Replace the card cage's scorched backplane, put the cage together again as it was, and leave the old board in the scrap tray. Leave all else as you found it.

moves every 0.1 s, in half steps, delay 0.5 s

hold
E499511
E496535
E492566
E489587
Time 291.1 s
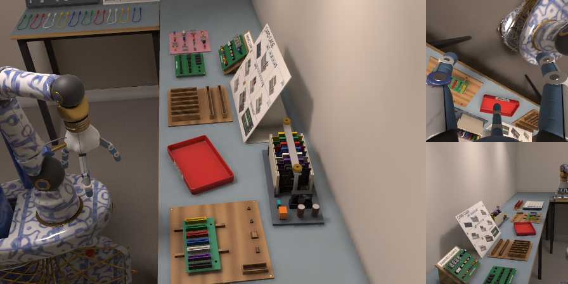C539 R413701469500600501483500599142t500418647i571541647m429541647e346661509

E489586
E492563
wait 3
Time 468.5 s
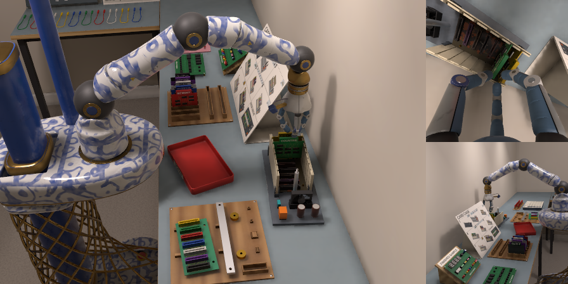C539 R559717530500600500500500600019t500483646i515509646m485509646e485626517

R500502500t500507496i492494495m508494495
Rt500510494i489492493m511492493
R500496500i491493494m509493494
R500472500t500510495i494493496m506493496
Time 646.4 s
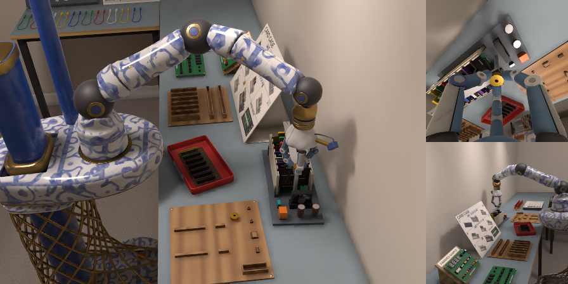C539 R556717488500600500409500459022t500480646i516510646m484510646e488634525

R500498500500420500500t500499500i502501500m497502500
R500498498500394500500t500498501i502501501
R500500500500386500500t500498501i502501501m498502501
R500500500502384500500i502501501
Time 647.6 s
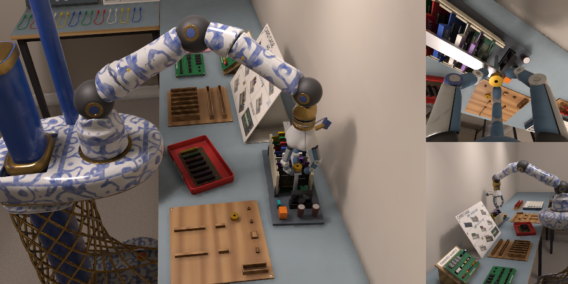C539 R556718488500600499526499403036t500474646i523513647m477513647e485628517

R500500500502386500500
R500500500500384500500
R500500500500384500500
R500500500500386500500
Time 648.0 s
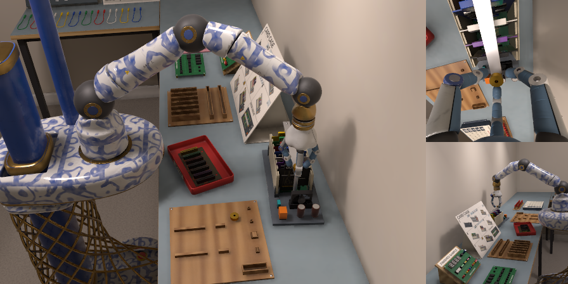C539 R556718488500600499589499454037t500474646i523513647m477513647e484625513

R500500500500386500500
R500498500500386500500
R500498500502386500500e498500478
R500500500502386500500
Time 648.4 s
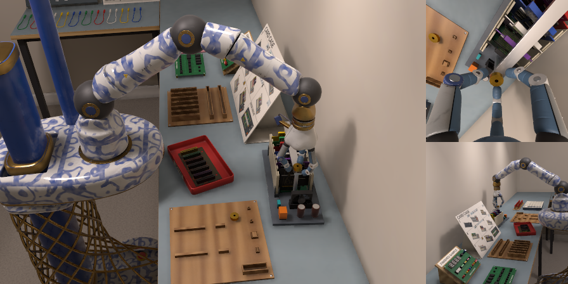C539 R556718488501600500594500534037t500474646i523513647m477513647e483624507

R500500502500386500500
R500500502500384500500
R500500500500388500500t500501500i499499500m502499500
R500500500500422500500t500504500i496497500m505497500
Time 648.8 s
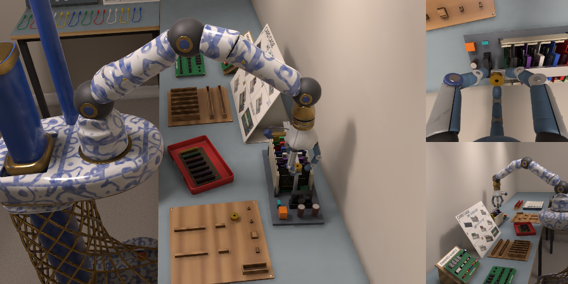C539 R556718488500600500538500592037t500474646i523513647m477513647e482623501

R500498500500464500500t500504500
R500500500500490500500t500504500i495498500m505497500
Rt500504500i495498500m504497500
Rt500504500m503498500
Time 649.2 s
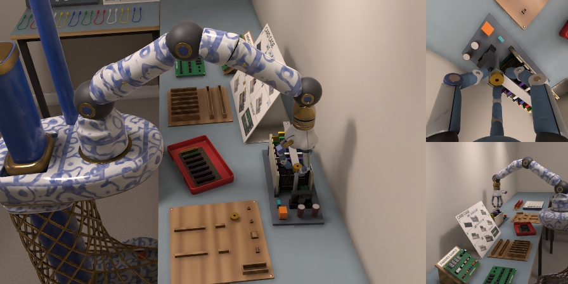C539 R556718488500600500458500591036t500474646i523513647m477513647e482624496

Rt500501499i496498498m503498498
Rt500504498i492495496m508496496
R500500500500506500500t500506497i489494494m510495495
R500500500500516500500t500505498i491495496m507496497
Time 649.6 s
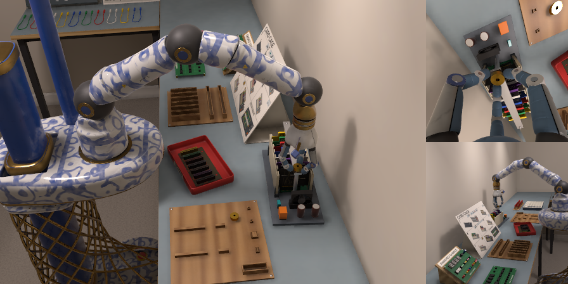C539 R556718488500600500436500577026t500478646i518511647m483510647e482624495

R500500500500548500500t500506498i490495495m508495496
R500500500500586500500t500506497i489494494m509495495
R500500500500606500500t500507497i488494494m510494495
R500500500500612500500t500508496i487493493m511494494
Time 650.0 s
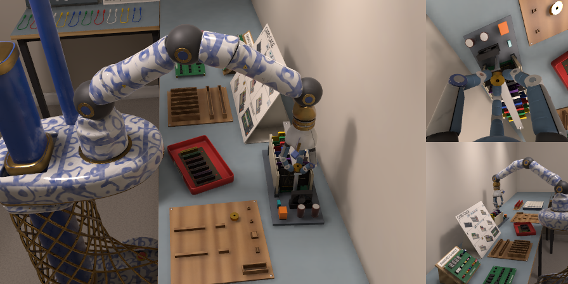C539 R556718488500600500437500578021t500481646i517510646m486508646e482624495

R500498500500614500500t500510496i485493493m513493493
R500498500500614500500t500510495i485492492
R498500500498614500500
R498500500498614500500
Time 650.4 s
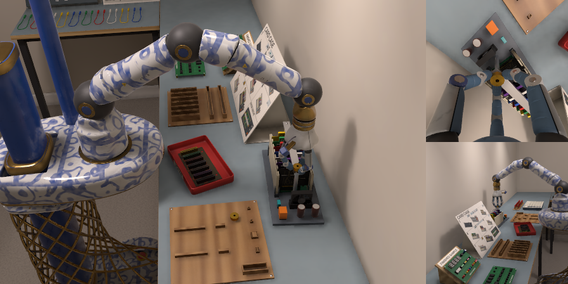C539 R556718488500600500484500599020t500481646i517509646m486508646e482624498

R500498502500614500500e505504533
R500498502500612500500
R500498502500612500500
R500498500500612500500
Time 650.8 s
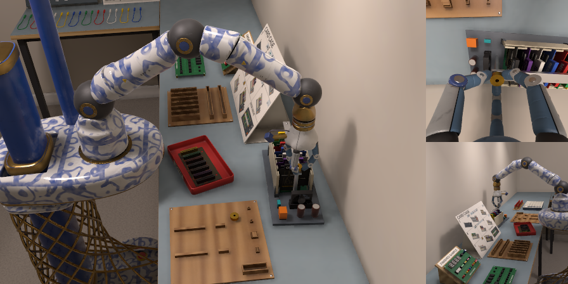C539 R556718488501600500561500579020t500482645i516509646m486507646e483624503

R500498500500612500500
R500498502498612500500
R500500502498614500500
R502500500500614500500
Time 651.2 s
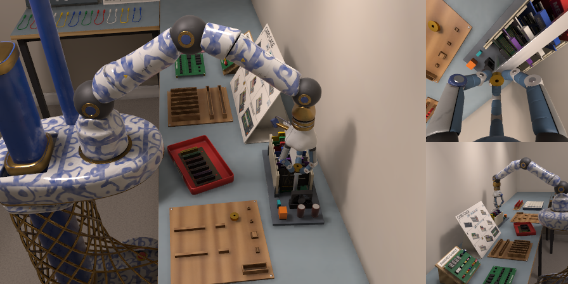C539 R556718488501600500600499509020t500481645i516509646m485507646e484625509

R502498500500614500500m515494492
R502498500500614500500
R502498500498614500500e505516529
R502498500498612500500
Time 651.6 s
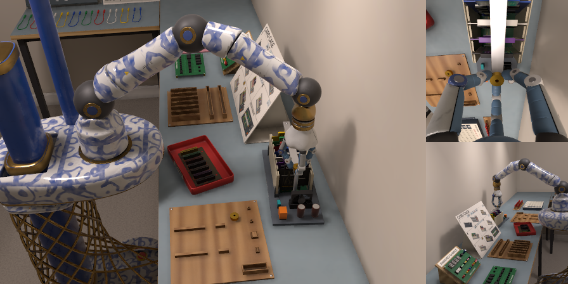C539 R556718488500600499575499434020t500481645i516509646m485507646e485626514

R502498498498612500500
R500498498500614498500
R500498498498614498500
R500498498498610500500t500508496i489493494m513494493
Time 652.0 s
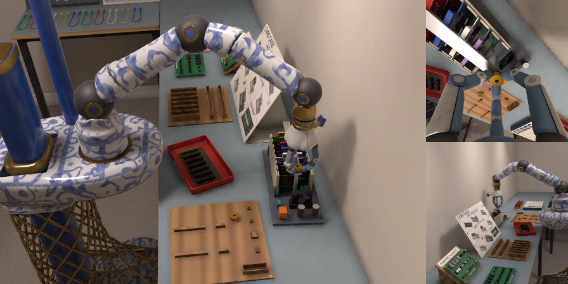C539 R556718488499600500503500400020t500481645i516509646m485507646e486629519

R502498496500578500500t500504499i495497498m505497498
R500498496500538500500t500499500i499500500m499500500
R500498496500512500500i501500500m499500500
R500500498t500498500i501501500m499500500
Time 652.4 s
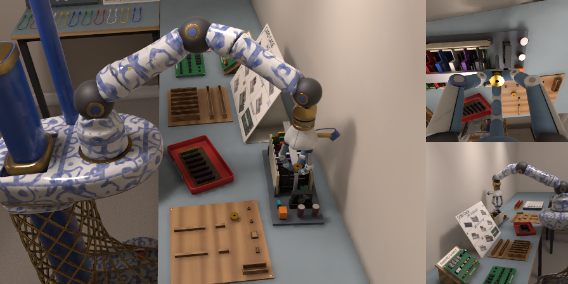C539 R556718488500600500430500429020t500481645i516509646m485508646e487632524

Rt500498500i502501500m499500500
Rt500496500i504502500m498501499
Rt500498500m498502499
R500500500500472500500
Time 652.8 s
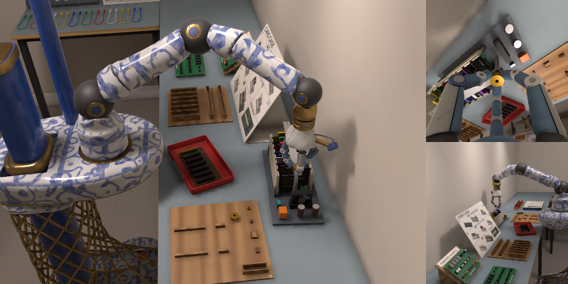C539 R556718488500600500409500459023t500480645i516510646m483509647e487633525

R500500500500428500500t500499500i502501500m497502500e498494496
R500500500500396500500t500498500i502501500m497502500
R500500500500386500500t500497501i502501500
R498498500500386500500
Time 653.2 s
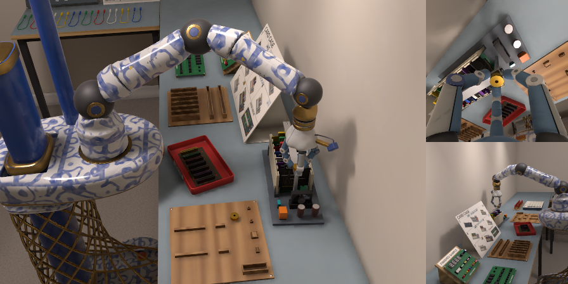C539 R556718488500600500409500459029t500477645i520511646m481510646e488633525

R498498500500386500500m499501501
R500500502502384500500
R502500500502386500500
R500498500500386500500
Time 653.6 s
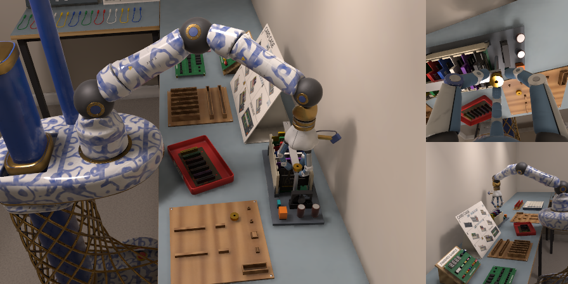C539 R556718488500600500452500413034t500475646i522512646m478512646e487631522

R500498500500384500500
R500500500502384500500e496492480
R500500500502386500500
R500498502500386500500
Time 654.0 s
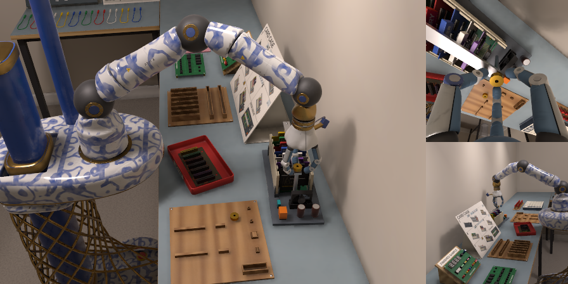C539 R556718488500600500531500405037t500474646i522513646m477513647e486628517

R500498500500384500500
R500500500500384500500
R500500500500386500500
R500498500500386500500
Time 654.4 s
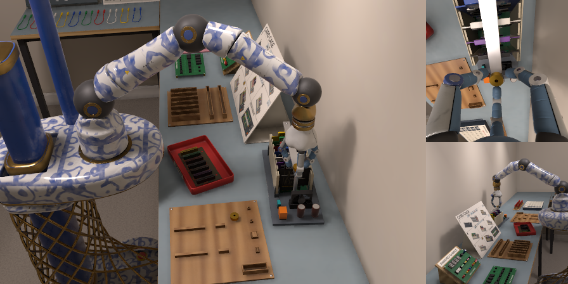C539 R556718488500600500591500459037t500474646i522513646m477513647e485626513

R500498500502386500500
R500500500502386500500
R500500500500386500500
R500500500500384500500
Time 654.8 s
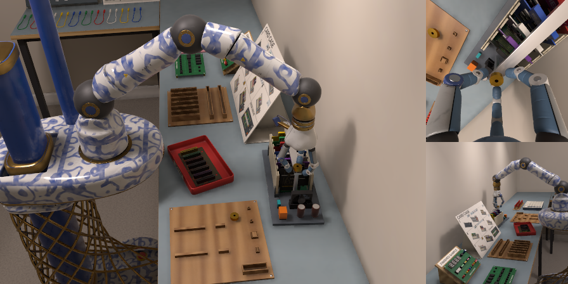C539 R556718488501600500592499539037t500474646i522513646m477513647e483624507

R500498500500384500500
R500500500500386500500e498502480
R500500502500386500500m501500499
R500500502500412500500t500504500i496498500m505497499
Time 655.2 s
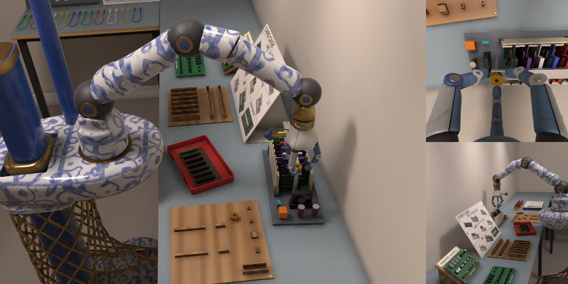C539 R556718488500600500534499594037t500474646i522513646m477513647e483623501

R500498500502456500500m505497500
R500500500502486500500t500504500
Rt500504500i496498500m504498500
Rt500504500m504498500
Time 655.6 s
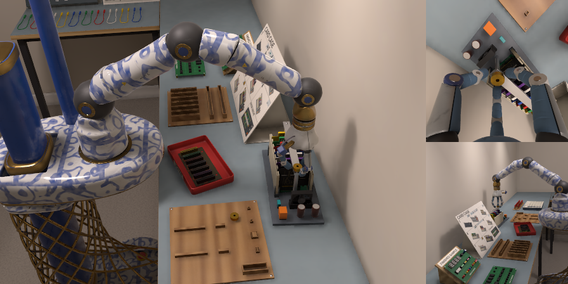C539 R556718488500600500453500588036t500474646i522513646m477513647e482624496

Rt500501500i499500500m501499500
Rt500502499i495497498m504497498
R500500500500506500500t500505497i492495495m508495495
R500500500500512500500t500504498i494496497m506497497
